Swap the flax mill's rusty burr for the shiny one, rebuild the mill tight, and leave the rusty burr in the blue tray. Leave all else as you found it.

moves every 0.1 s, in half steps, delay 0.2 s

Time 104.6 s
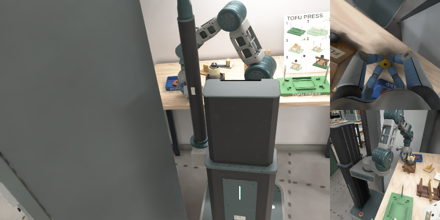C538 R498714551500600500407500536028t500478657i524500657m500525657r477500658e549606522

R500498500t500512494i483500491m500484492r520500491
R500482500500498500500t500515493i479500489m500480489r523500489
R500462500500490500500
R502440500500466500500i479500489
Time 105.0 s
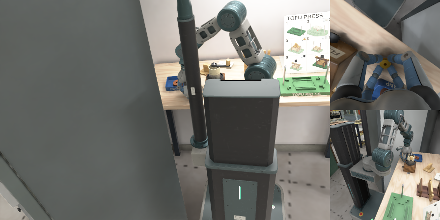C538 R498714551500600500407500536025t500479657i522500657m500523657r479500657e549606522

R504424501500440500500t500514493i478500488m500479489r523500488
R506412501500422500500t500516492i475500487m500476487r526500486
R510406504500414500500t500518491i473500485m500474485r528500484
R515404505500412500500t500518490i472500484m500473484r529500483
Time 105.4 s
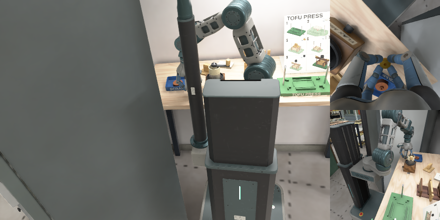C538 R499702551500600500401500513024t500480657i522500657m500522657r479500657e555603519

R523406506500412498500
R535412508500412498500
R545418512500412498500
R560430516500412500500
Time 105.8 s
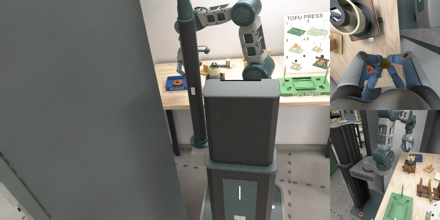C538 R502682552499600500413500451023t500480656i521500656m500522657r479500657e563600515

R572444519500412500500
R584466521500410498500
R588486521500412498500
R580504520500422498500
